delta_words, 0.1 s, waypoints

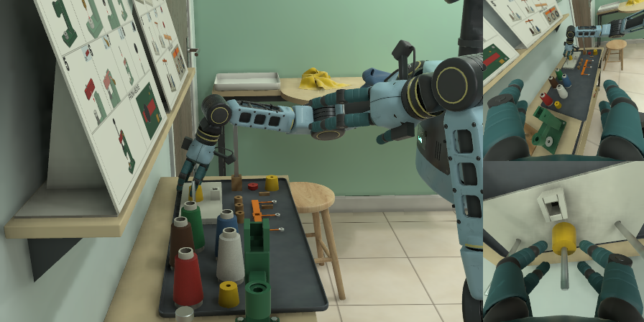R -149 558 1424, -36 93 5, -15 0 -99, 45, tips 18 -31 131, 19 31 131, -19 30 131, -19 -30 131. L 168 238 866, -50 42 75, 86 29 41, 112, tips 19 66 131, 19 -66 131, -19 -66 131, -19 66 131. Base. Camera 621, -1 33 94, 100 2 0

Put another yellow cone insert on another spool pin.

R right 7 up 22 tipnear 1 open 2t500499500i500501500m500500500r500498500 L right 0 tipaway 0t500500500r500500500 B500500500
